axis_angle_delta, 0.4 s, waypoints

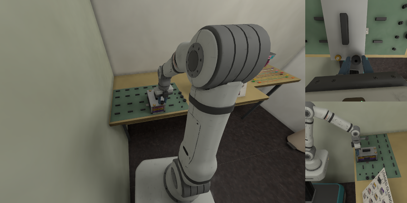R 484 26 954, 0 0 -100, 19 -98 0, 32. Camera 4 142 1456, 69 -7 -72, -10 -99 0

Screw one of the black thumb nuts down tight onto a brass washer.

position: 0.0 0.0 0.1; rotation: 0.00 0.00 1.00 53.5
